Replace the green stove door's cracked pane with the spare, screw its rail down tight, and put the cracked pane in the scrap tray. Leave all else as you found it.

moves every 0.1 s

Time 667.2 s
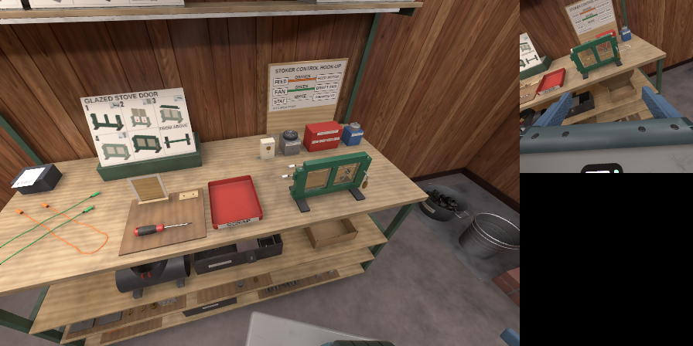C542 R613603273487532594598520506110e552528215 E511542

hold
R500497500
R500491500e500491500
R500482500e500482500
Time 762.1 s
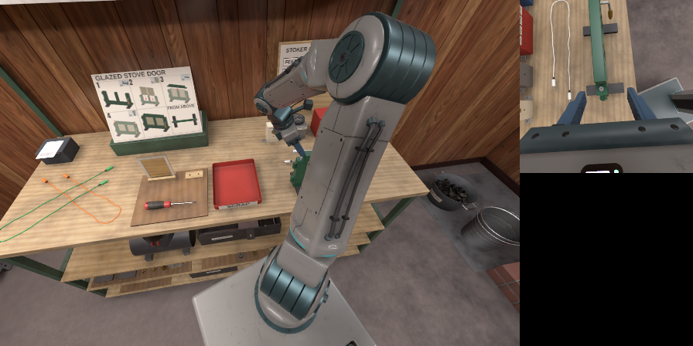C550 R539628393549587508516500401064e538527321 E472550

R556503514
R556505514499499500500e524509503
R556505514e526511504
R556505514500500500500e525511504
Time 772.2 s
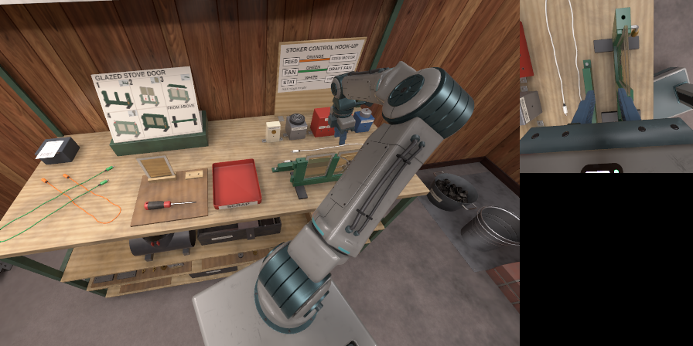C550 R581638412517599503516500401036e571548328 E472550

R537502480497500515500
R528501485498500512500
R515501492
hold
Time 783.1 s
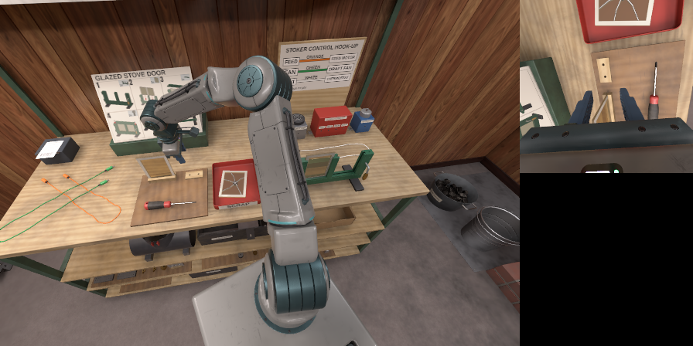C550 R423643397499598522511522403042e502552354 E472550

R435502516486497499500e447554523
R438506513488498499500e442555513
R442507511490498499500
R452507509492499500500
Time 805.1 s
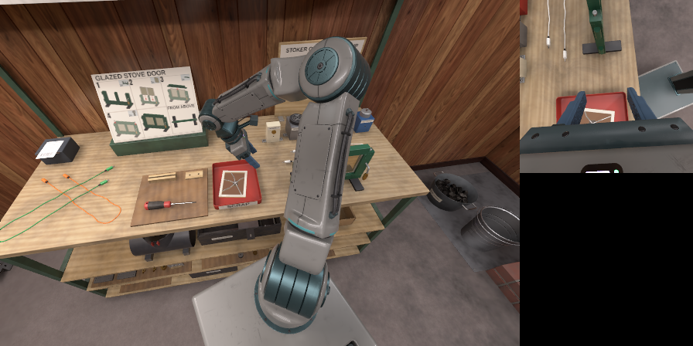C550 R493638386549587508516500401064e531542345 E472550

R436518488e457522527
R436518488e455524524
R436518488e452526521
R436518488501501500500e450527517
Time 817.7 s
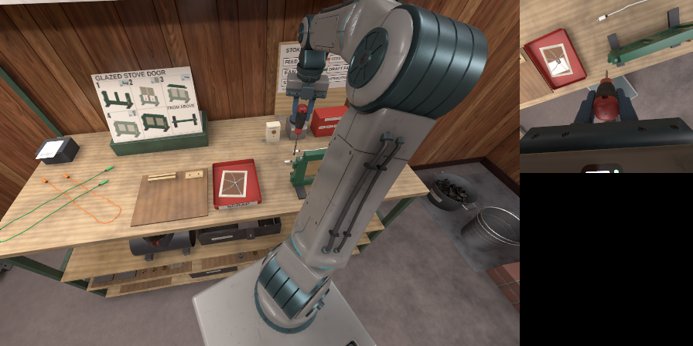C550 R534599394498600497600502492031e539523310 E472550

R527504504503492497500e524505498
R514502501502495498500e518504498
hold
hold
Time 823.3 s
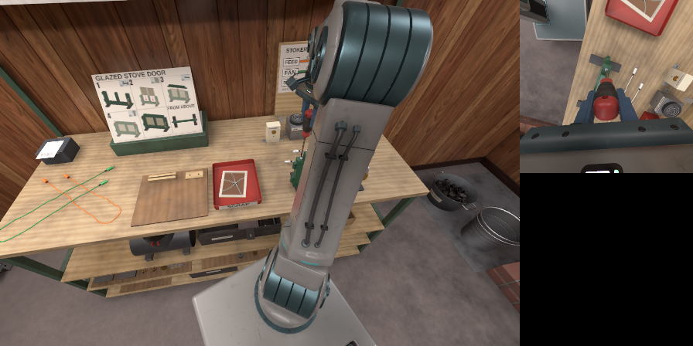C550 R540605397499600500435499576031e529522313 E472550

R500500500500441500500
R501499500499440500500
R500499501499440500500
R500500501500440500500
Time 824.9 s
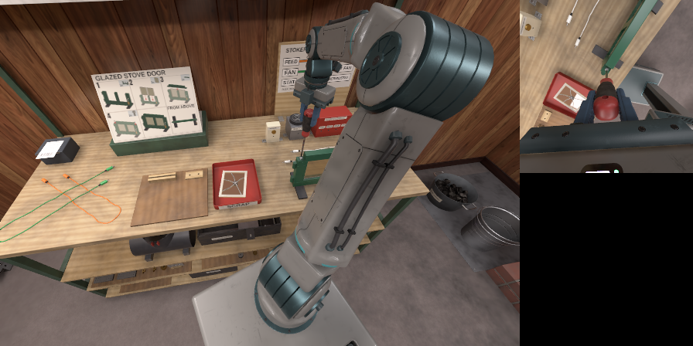C550 R539604397500600500579500439031e544525312 E472550

R499500500500441501500e518505500
R500501500500444500500e524509501
R500507500500464500500e524510503
R499512499500485500500e516508503
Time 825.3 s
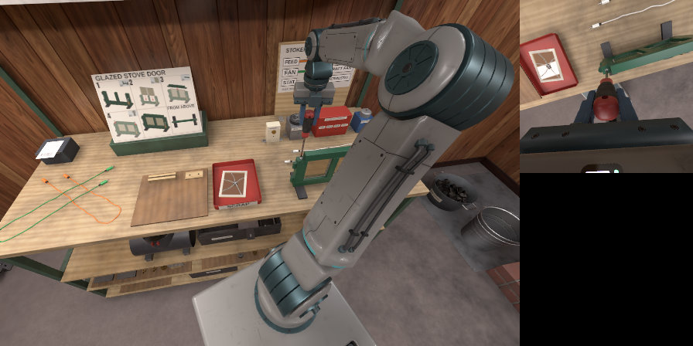C550 R539606397500600500600500497031e552528312 E472550

R499510499e507504503
R499505500500500501500e502502501
hold
hold
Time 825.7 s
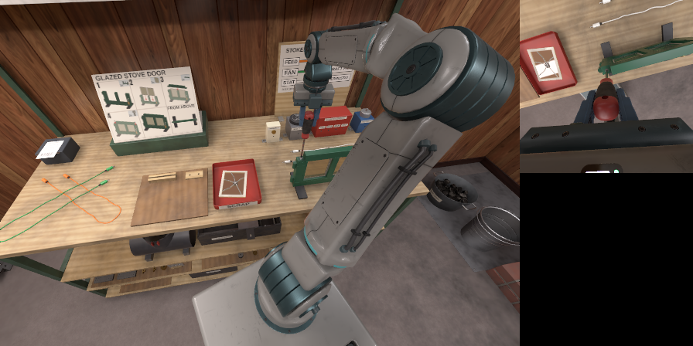C550 R539606397500600500600500498031e554529313 E472550

hold
R499505500500524501500
R500505501500547501500
R500505501500559500500
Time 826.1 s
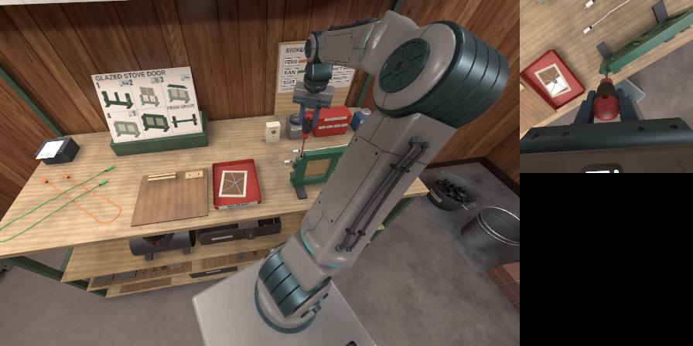C550 R540606398500600500591500459031e551527313 E472550

R500505501500560500500
R500505501500561501500
R500505501500562501500
R500505501500561500500
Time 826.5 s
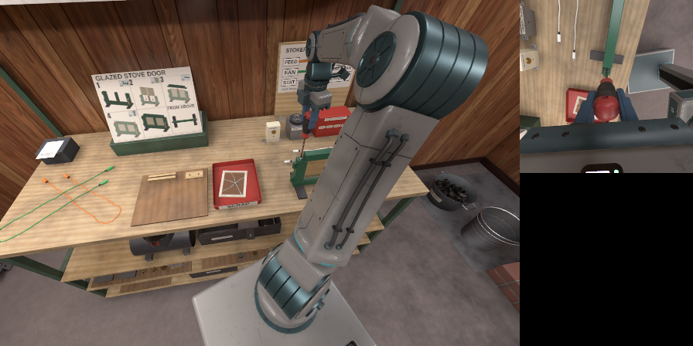C550 R540606398500600500531500405031e543525313 E472550

R499505500500561500500e490497501
R500505500501561500500e492497500
R500505500501561501500
R500505501501561501500
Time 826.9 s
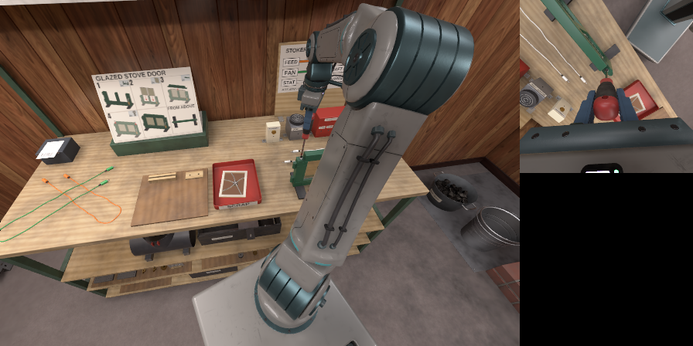C550 R540607398500600500450500413031e539524313 E472550

R500505501500561500500
R500505501500561500500
R500505500501561500500
R500505500501561500500
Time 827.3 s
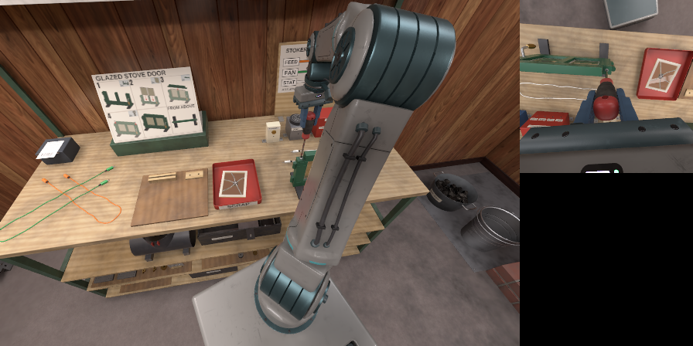C550 R540607398500600500402500479031e535523314 E472550

R500505500501561500500
R500505501501562500500
R500505501501561500500e496500500
R499505501500561500500
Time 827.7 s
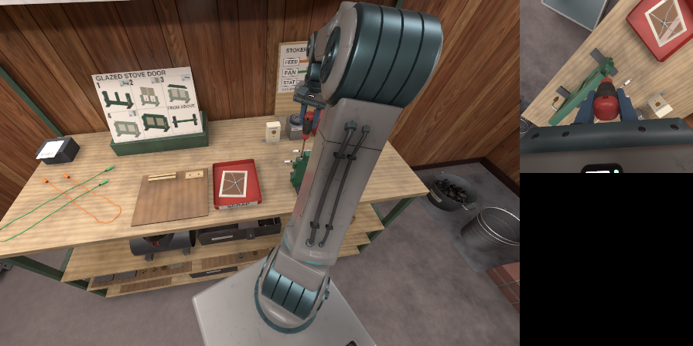C550 R540607397500600500419500558031e532523314 E472550

R500505501500561500500
R499505500501561500500
R499505500501561499500
R499505500500561499500
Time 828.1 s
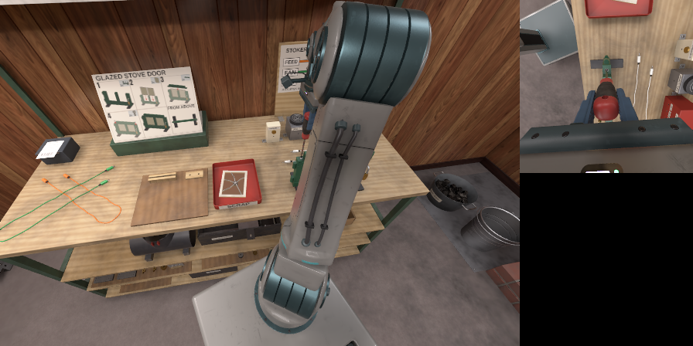C550 R540607397500600500489500599031e529522314 E472550

R500505501500561500500
R500505501500561500500
R500505501500562500500
R499505501500562500500e497500502
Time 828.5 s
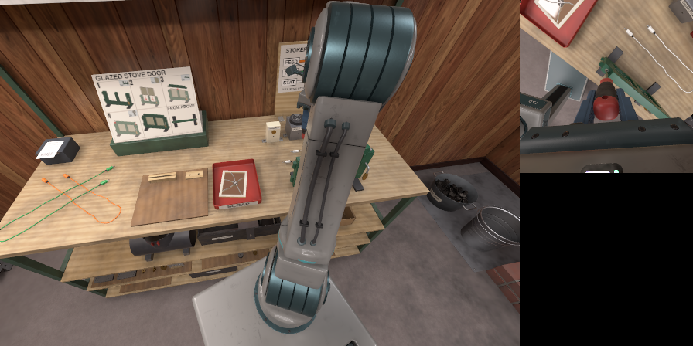C550 R540607398500600500567500574031e526522315 E472550

R499505501500561500500e498500502
R500505501500561500500
R500504501500557500500
R499499501500538500500
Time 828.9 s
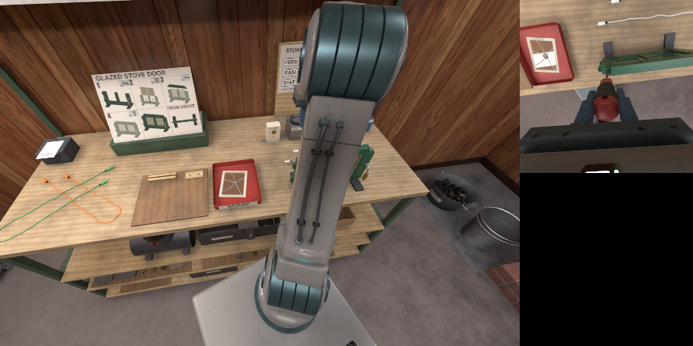C550 R540607398500600500600500505031e525523315 E472550

R499494500500513500500
R500493500500481501500
R500495499500456501500
R501499499500443501500
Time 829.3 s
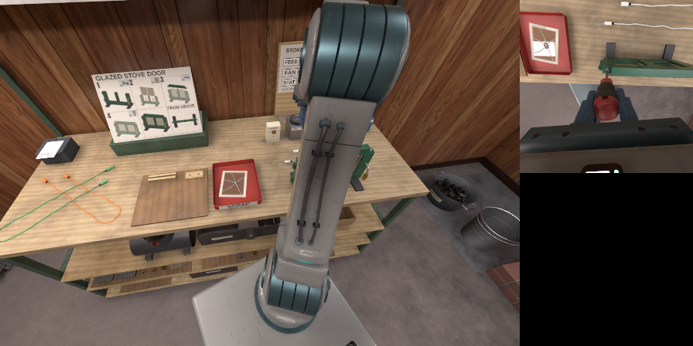C550 R539605398500600500593500538031e525522314 E472550

R500500499500441500500
R500500499500440500500
R500499499500440501500e508500498
R501500500500440501500
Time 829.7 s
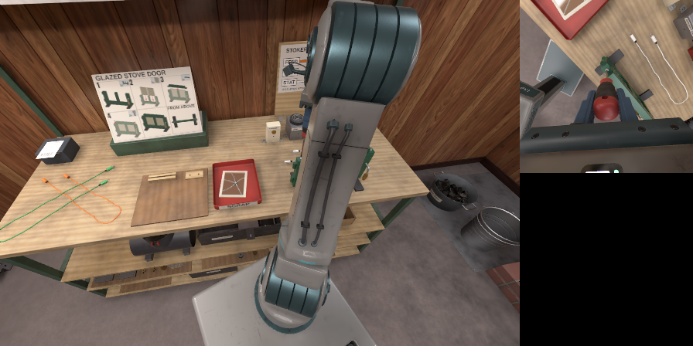C550 R540605397499600500534500594031e527522313 E472550

R502500500500441501500
R500500500500441500500
R500500500500440500500
R500500500500440500500
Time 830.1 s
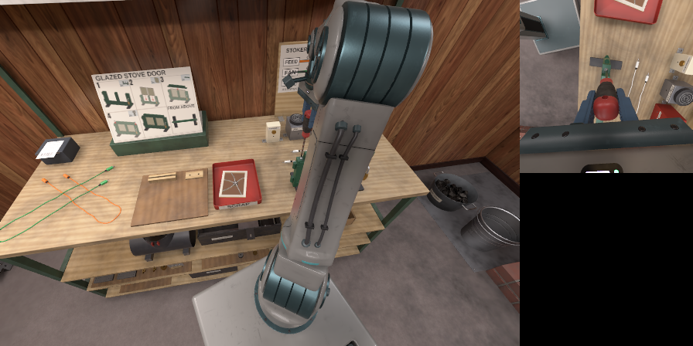C550 R540605397500600500453499588031e529522313 E472550

R501500500499440500500
R501500500499441500500e509501499
R501500500500441501500
R501499500500440501500
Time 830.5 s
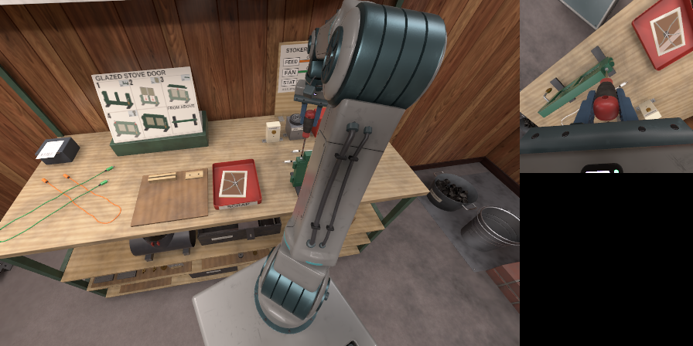C550 R540605397499600500403499524031e532523313 E472550

R500499500500440500500
R499500501500440500500
R500500501500440500500
R500500501500440500500e511502500
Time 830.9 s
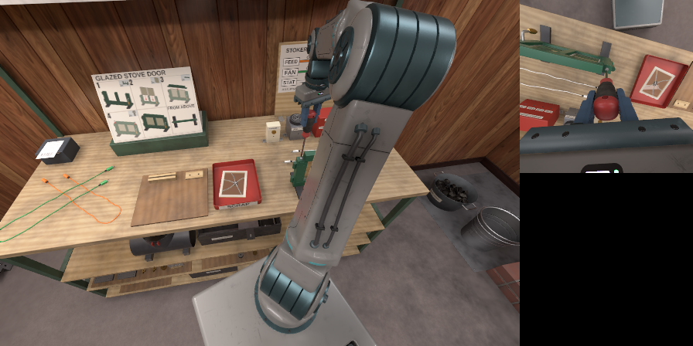C550 R540605398500600500417500444031e534523313 E472550

R499500500500441500500
R499500500500441500500
R499499500500440501500
R499500500499440500500
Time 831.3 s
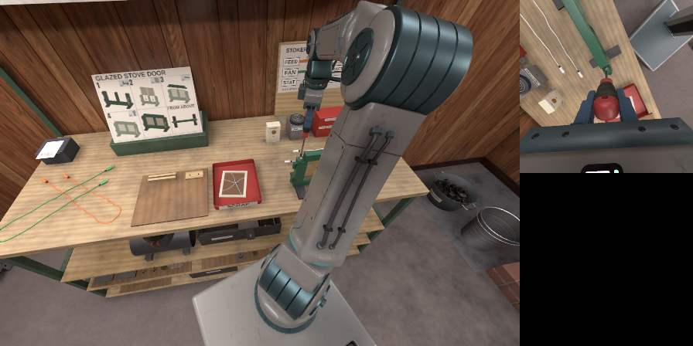C550 R540605398500600500486500401031e539524312 E472550

R500500500500440500500
R500500500500440500500e514504500
R499499500500441501500
R500500500500441501500
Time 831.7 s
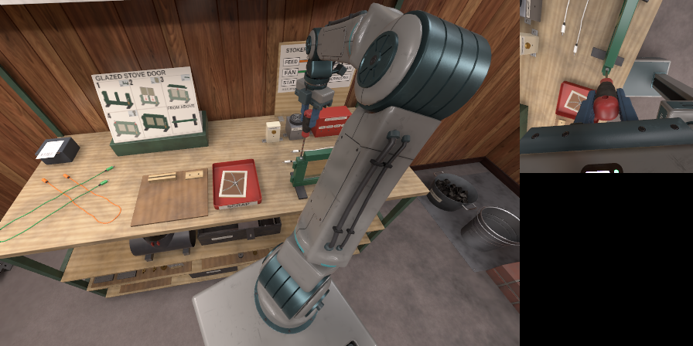C550 R540605398500600500564501423031e543525312 E472550

R499500500500440500500
R499500499500440500500
R499501499499444500500e522508501
R500505499499464500500e523510502
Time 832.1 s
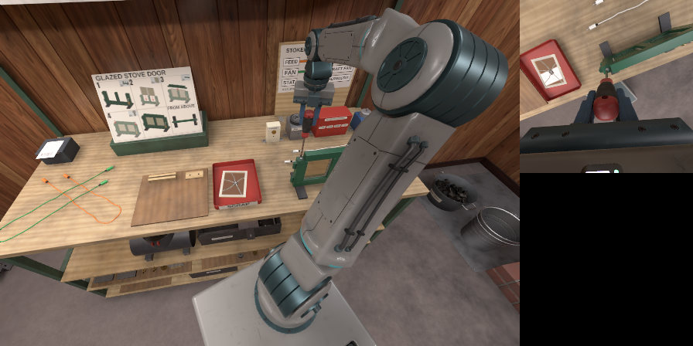C550 R539605397500600500600500493031e550527312 E472550

R501509500500485501500e517508502
R500508500e508504501
Re503502501
hold
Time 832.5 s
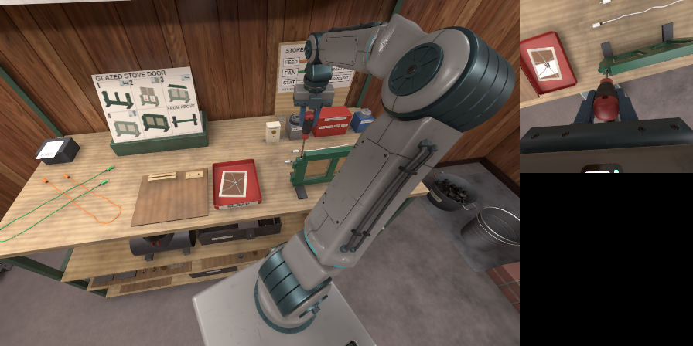C550 R540607398500600500600500498031e554529313 E472550

hold
R499504500
R499504500500513500500
R499504501500535500500
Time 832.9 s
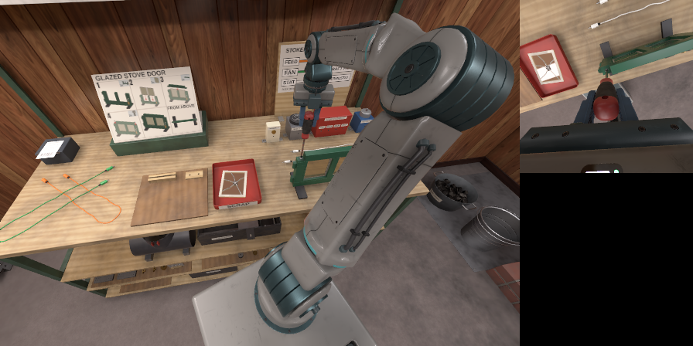C550 R539607398500600500599500487031e553529313 E472550

R500504501500553500500
R500504501500560501500
R500504500500561501500
R500504500500561500500
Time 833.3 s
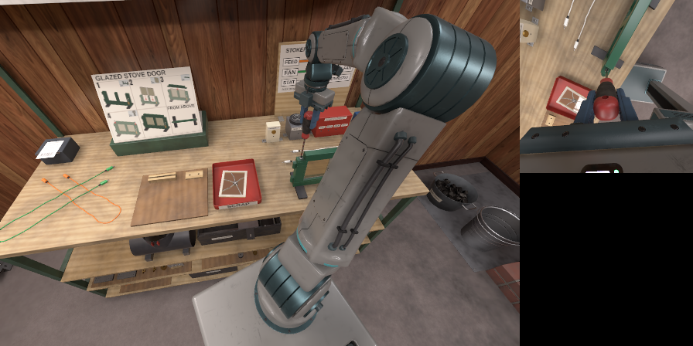C550 R540607398500600500559500419031e546526313 E472550

R499504501500561500500e488496501
R499504501500561500500e490497502
R500504501500561501500e490497501
R500504500501561501500e489498501
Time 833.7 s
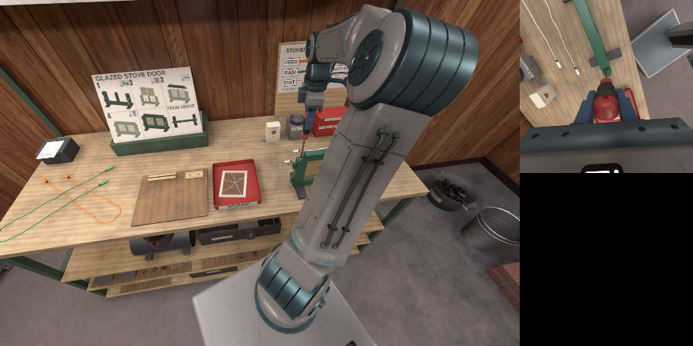C550 R540607398500600500480500402031e541525313 E472550

R499504500501561500500e490498500
R499504500501561500500
R500504501500561501500
R500504501500561501500
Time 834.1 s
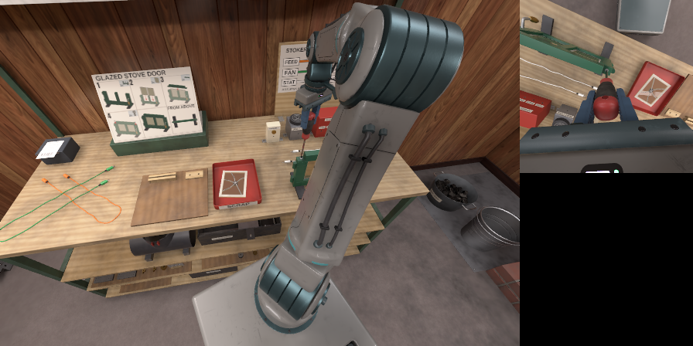C550 R540607398500600500414500450031e537524313 E472550

R500504501501561500500
R499504500501561500500
R499504500501561500500
R500504500501562500500
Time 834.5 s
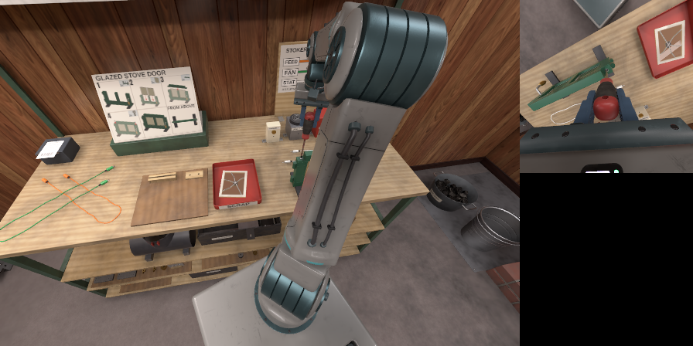C550 R540607397500600500405500530031e533523314 E472550

R499504501500562500500
R499504501500561500500e496500501
R499504501500561500500e497500501
R500504500501561500500
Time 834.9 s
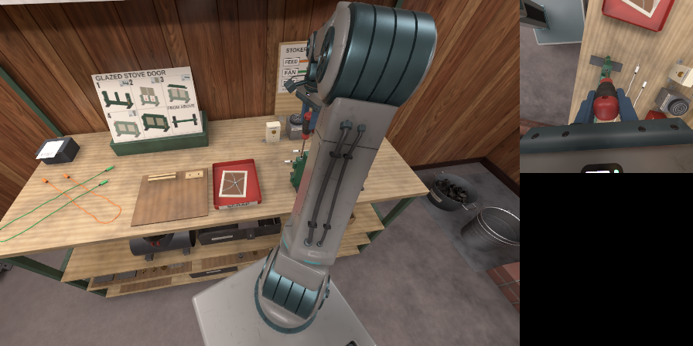C550 R540607397500600500459500591031e531523314 E472550

R500504500501561500500
R499504501500561500500
R499504501500561500500
R499504501500561500500
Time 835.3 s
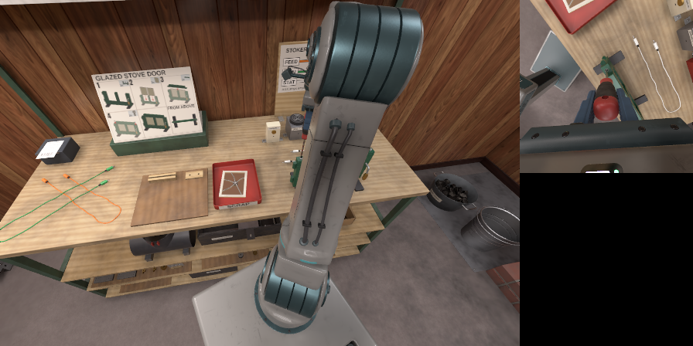C550 R540607397500600500540500592031e528523314 E472550

R499504500500561500500
R499504501500561500500
R499504501500561500500e497500502
R499504501500561500500e498501502
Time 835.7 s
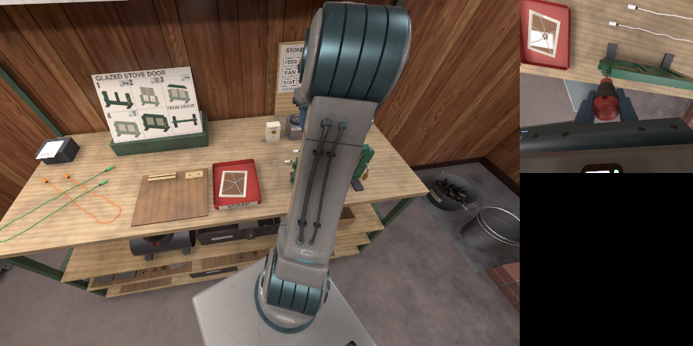C550 R540607398500600500595500531031e525522315 E472550

R500501501500549500500
R500495501500527501500
R500493500500496501500
R499493499500467501500
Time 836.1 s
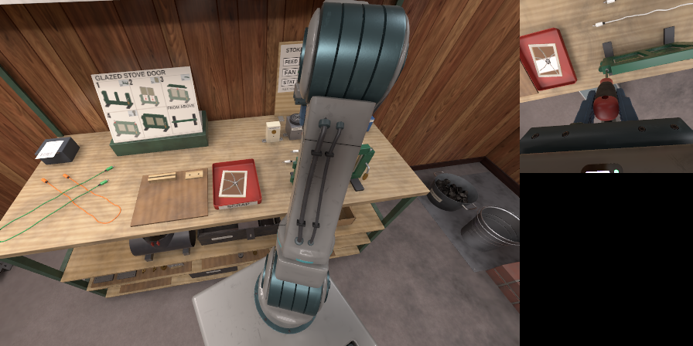C550 R540605398499600500599501510031e525522314 E472550

R500497499500448500500
R500499500500441500500
R501500500500440500500
R500500499500441501500
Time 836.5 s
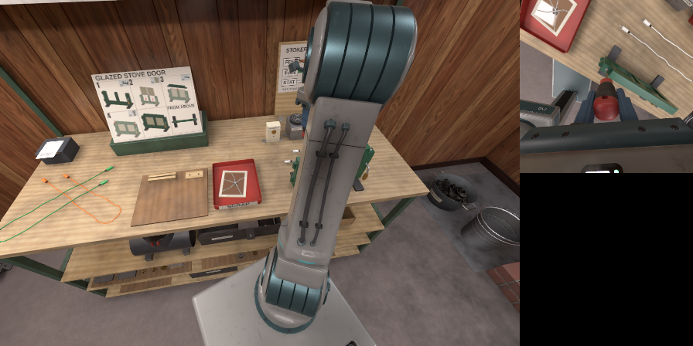C550 R540605397500600500561500579031e526522314 E472550

R500500499500441501500
R501500499500440501500
R501500500500440500500e509500499
R500500500500440500500
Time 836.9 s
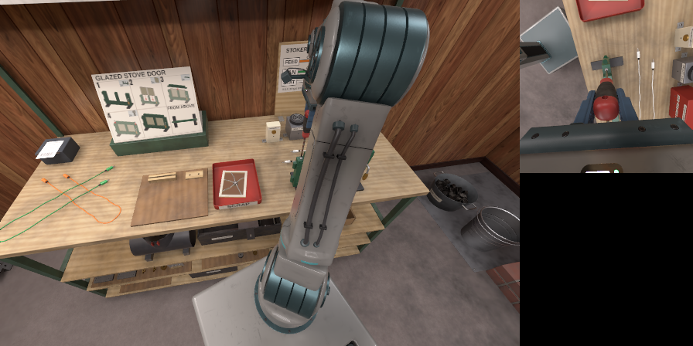C550 R540605397500600500482500598031e528522313 E472550

R501500500500441500500
R500500500499441500500
R500500500499440500500
R500500500500440501500
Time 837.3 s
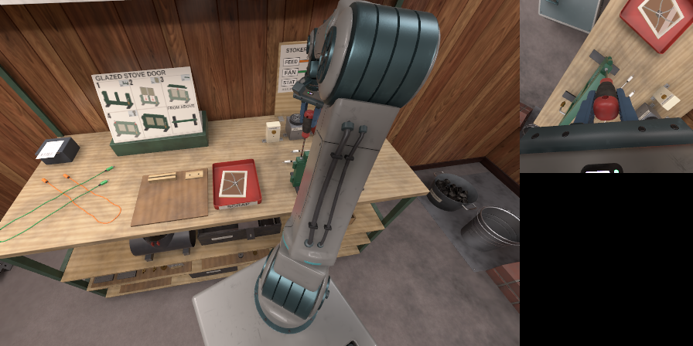C550 R540605397500600500415500553031e531523313 E472550

R501499500500440501500
R500499500500440500500e509501499
R500500501500440500500
R500500501500441500500
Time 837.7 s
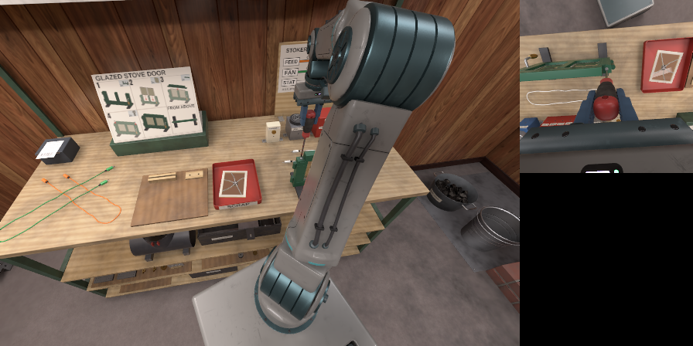C550 R540605397500600500404500472031e534523313 E472550

R500500500500441501500
R499500500500440500500
R500500500500440500500
R499500500500440500500e511503500
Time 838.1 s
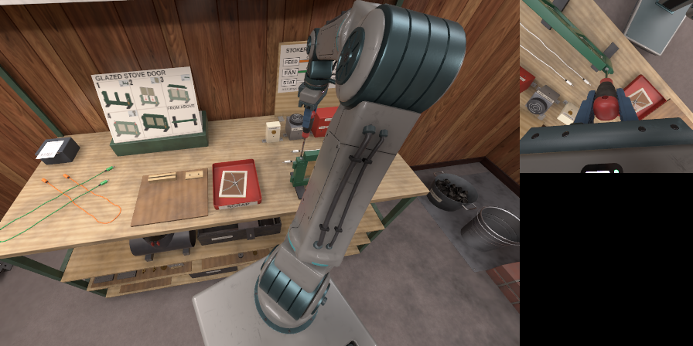C550 R540605398500600500456500410031e537523312 E472550

R499499500499441500500
R500499500500441500500
R500500501500440501500
R499500500500440501500
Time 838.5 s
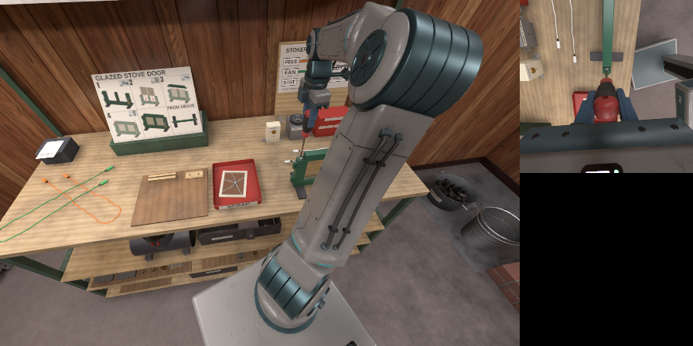C550 R540605398499600500538500407031e541524312 E472550

R499500500500440500500e515504500
R499500499500440500500
R500500499500440500500
R500500499500441501500
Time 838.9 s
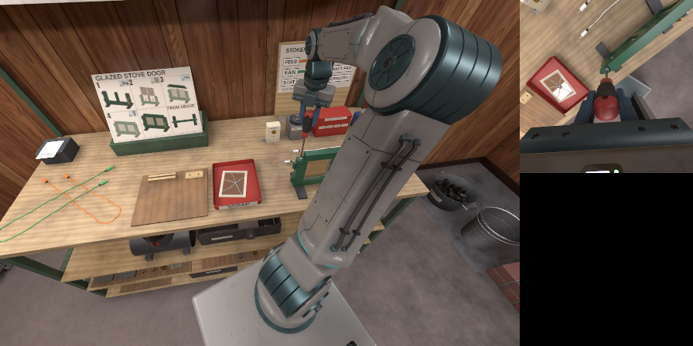C550 R539605397500600500594500466031e547526312 E472550

R500503500500453500500e522509502
R500508500500475500500
R500509500e513507503
hold
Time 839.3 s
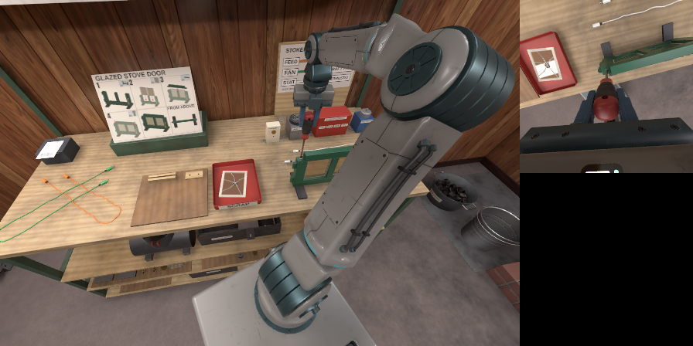C550 R539607397500600501600500498031e554529312 E472550

hold
hold
R500503500500524501500
R500504501500547501500
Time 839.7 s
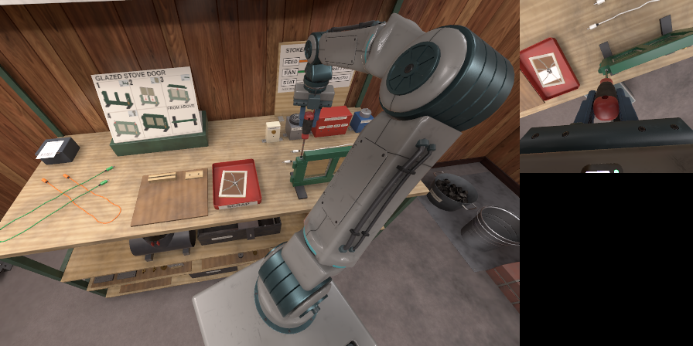C550 R540607397500600501598500478031e553528312 E472550

R499504501500559500500
R499504501500560500500
R500504500500561501500
R500504500500562501500
